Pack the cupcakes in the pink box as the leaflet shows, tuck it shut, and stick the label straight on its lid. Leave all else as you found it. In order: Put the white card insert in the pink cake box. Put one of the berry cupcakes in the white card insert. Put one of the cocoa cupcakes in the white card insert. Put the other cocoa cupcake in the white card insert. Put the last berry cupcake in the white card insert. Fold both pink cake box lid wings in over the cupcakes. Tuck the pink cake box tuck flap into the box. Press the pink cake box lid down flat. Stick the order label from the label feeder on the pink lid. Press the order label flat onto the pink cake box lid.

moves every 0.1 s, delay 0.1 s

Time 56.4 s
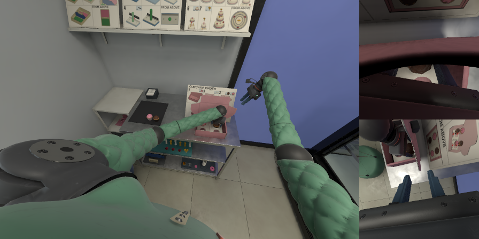C546 R615643431458591506517501599035e612615304 L580703427512597523589500455065e460647356 E530546

L500477499
L500472499
L500473499
L500482499
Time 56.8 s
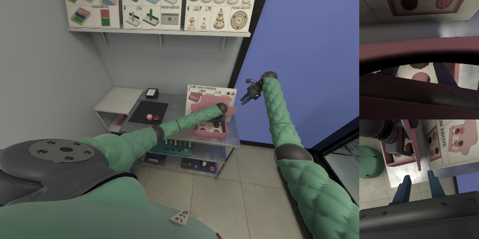C546 R615643431458591506517501599035e612615304 L580694427512596523589500455065e459645358 E530546

hold
hold
hold
hold
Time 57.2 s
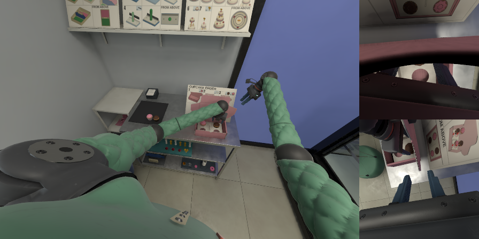C546 R615643431458591506517501599035e611615304 L580692427512597523589500455065e459644358 E530546

hold
L500488498e507493506
L498477498
L490469499500497500500
L481467499500494500500
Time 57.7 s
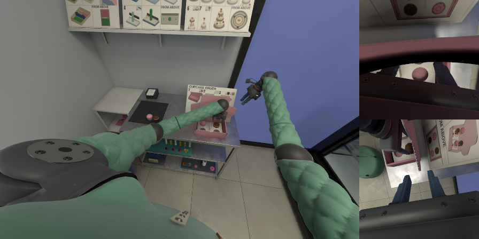C546 R615643431458591506517501599035e611615304 L579686427512597523589500455065e457642360 E530546

L468470500500491500500
L457475500500489500503
L448483500500488500500
L447490501500488500500
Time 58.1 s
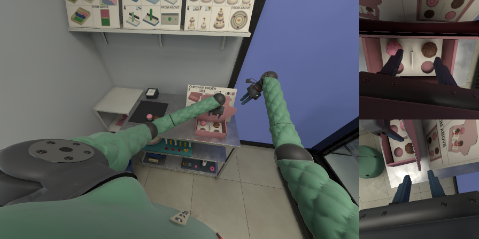C546 R615643431458591506517501599035e612615304 L564675428509596525595500468067e443643360 E530546

L446498503499488500500e466501496
L446502504499488501500
L446504506500487501500
L446506506500487500503
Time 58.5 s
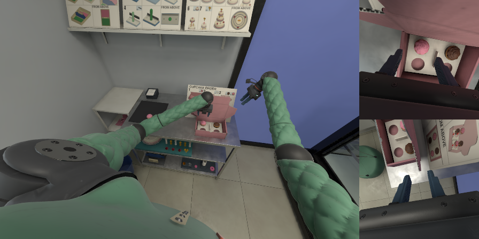C546 R615643431458591506517501599035e612615304 L542674430504597526599500485068e427644357 E530546

L447505508500488500500
L447504509500488501500
L447504509500488501500e472496494
L446505509500488500500e471495494
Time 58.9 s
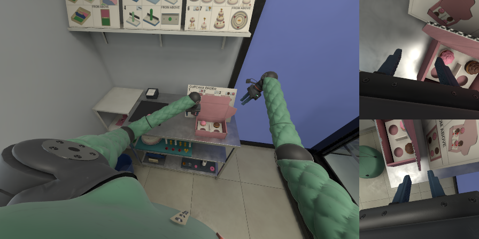C546 R616643431458591506517501599035e612615304 L519677434499597526600500503071e411644353 E530546

L446504510500487500500e473495493
L446504510500487500503
L447503510500488501500
L447504510500488501500
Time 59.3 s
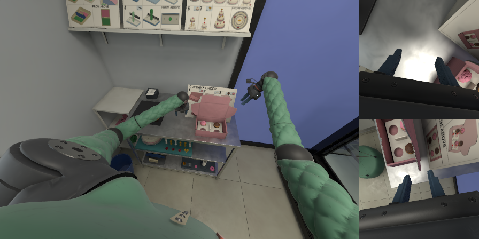C546 R616643431458591506517501599035e613615304 L497679439495597525598499521071e397641348 E530546

L447504510500487500500
L448504509501488500500
L446503510501488501500e479492494
L446504509500488501500e481491495
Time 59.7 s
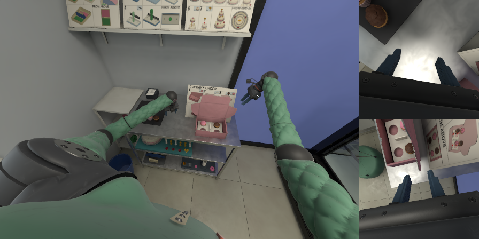C546 R616643431458591506517501599035e613615304 L475682443491597524592500538074e385638343 E530546

L446504509500487500500e483492494
L449504507500488500500
L458503505500490500500
L469502503500493500500
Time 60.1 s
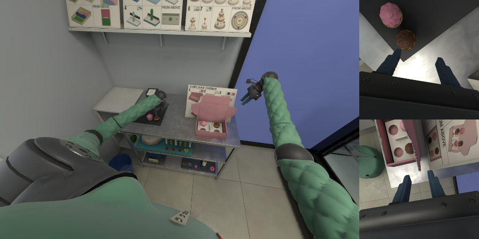C546 R616643431458591506517501599035e613615304 L453685447486597522584500554074e376635339 E530546

L484500501
L495499499500499501500
L500498499
hold
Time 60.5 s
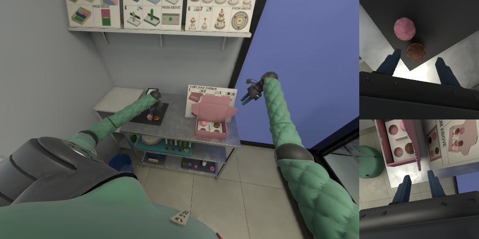C546 R617643431458591506517501599035e613615304 L447685448485597521582500558074e374634338 E530546

L500500499
L498507498
L497517497501499500500
L498524497
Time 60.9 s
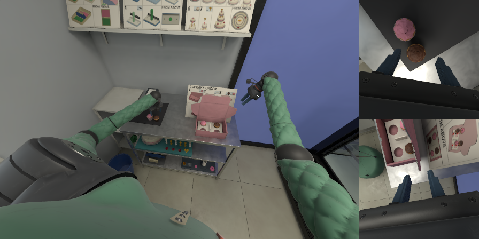C546 R616643431458591506517501599035e613615304 L446688448485597521582500558074e374635337 E530546

L499526498
L499525499
L500521499
L500513498
